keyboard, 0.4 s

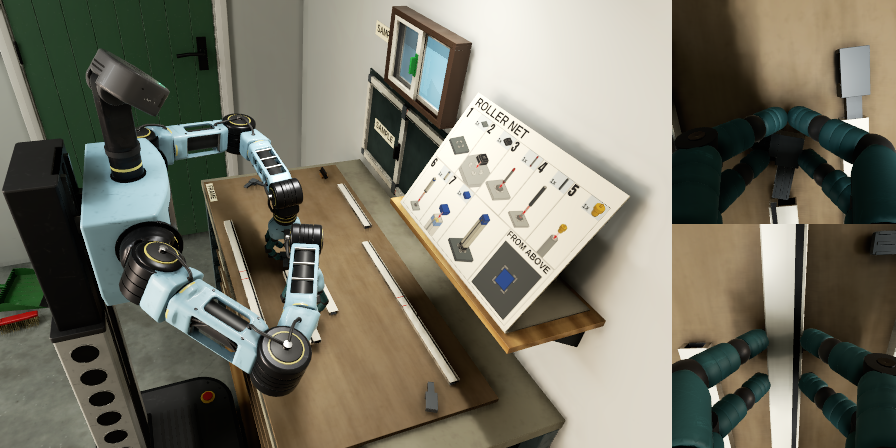R -27 890 843, 0 100 0, -94 0 -34, 20, tips 19 -18 130, 19 19 131, -19 19 130, -19 -18 130. L -95 877 1053, -5 98 21, 97 0 24, 0, tips 19 10 128, 19 -6 127, -19 -19 130, -19 18 130. Base. Camera 937, 3 60 80, 100 -6 0

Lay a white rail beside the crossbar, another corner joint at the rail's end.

R> f14 x15 L> f20
